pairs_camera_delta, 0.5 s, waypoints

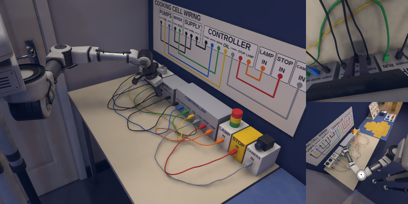R 28 -44 1250, 29 68 67, -52 -48 71, 13. Base. Camera 715, 0 -83 -56

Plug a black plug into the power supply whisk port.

position x=+13 y=+0 z=+0 grip=-13
